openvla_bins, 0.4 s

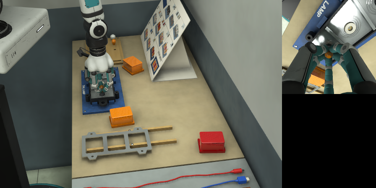R -150 -26 1531, 3 82 57, 100 1 -7, 14, tips 0 -15 146, 14 -4 146, 9 12 146, -9 12 146, -14 -5 146. Base. Camera 901, -3 -82 -57

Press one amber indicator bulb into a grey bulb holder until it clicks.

128 129 128 128 128 128 0 128 128 128 128 127 129 129 127 128 129 128 128 128 130 128 128 128 128
